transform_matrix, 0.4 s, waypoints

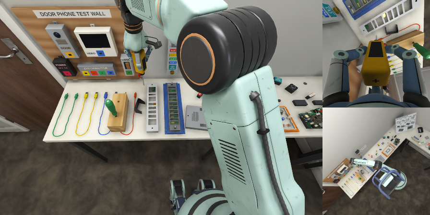R 530 296 258, 5 1 -100, -57 82 -2, 40, tips 0 -30 145, 26 14 145, -22 12 146. Base. Camera 42 209 682, 52 -1 -85, -1 -100 0
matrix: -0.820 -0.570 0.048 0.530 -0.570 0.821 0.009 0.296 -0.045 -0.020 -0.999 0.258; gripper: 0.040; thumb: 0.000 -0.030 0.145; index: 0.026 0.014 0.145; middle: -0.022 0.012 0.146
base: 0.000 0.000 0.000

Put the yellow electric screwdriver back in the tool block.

matrix: -0.986 -0.164 0.042 0.499 -0.164 0.986 0.007 0.346 -0.043 0.000 -0.999 0.258; gripper: 0.025; thumb: 0.001 0.000 0.129; index: -0.005 -0.015 0.120; middle: -0.005 0.001 0.137
